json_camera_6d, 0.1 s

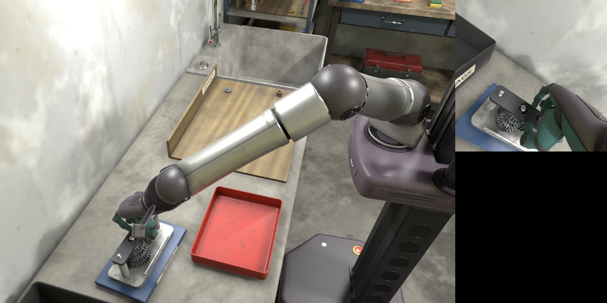R -216 198 862, -1 73 68, -93 -26 27, 18, tips 17 24 107, 18 68 108, 7 45 62, -10 43 56, -22 42 51. Base. Camera 1697, 1 -73 -68
{"arm": {"position": [-0.216, 0.198, 0.862], "rotation": [-0.370, 0.627, -0.685, -0.929, -0.259, 0.265], "gripper": 0.018, "thumb": [0.017, 0.024, 0.107], "index": [0.018, 0.068, 0.108], "middle": [0.007, 0.045, 0.062], "ring": [-0.010, 0.043, 0.056], "little": [-0.022, 0.042, 0.051]}, "base": [0.000, 0.000, 0.000]}

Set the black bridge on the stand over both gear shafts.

{"arm": {"position": [-0.216, 0.197, 0.861], "rotation": [-0.368, 0.628, -0.686, -0.930, -0.257, 0.264], "gripper": 0.015, "thumb": [0.016, 0.024, 0.107], "index": [0.018, 0.067, 0.108], "middle": [0.007, 0.045, 0.062], "ring": [-0.010, 0.042, 0.056], "little": [-0.021, 0.041, 0.051]}, "base": [0.000, 0.000, 0.000]}
